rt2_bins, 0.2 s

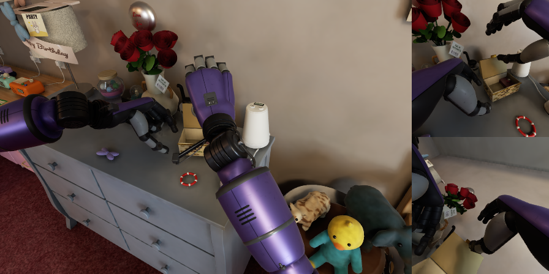R 909 231 224, 76 50 -43, 27 35 90, 90, tips 26 24 218, 37 140 220, 7 140 219, -22 141 213, -48 144 191. L 793 311 71, 25 -50 -83, -96 -25 -14, 50, tips 27 -28 218, 27 -132 218, 11 -76 129, -17 -71 116, -37 -68 104. Camera 232 -207 644, 67 42 -61, 49 -87 -6

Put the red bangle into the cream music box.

0 118 101 139 127 131 130 119 128 128 128 128 128 128 128 128 128 128 128 128 128 128 128 116 121 137 146 122 106 199 128 124 122 130 134 118 128 128 128 128 128 128 128 128 128
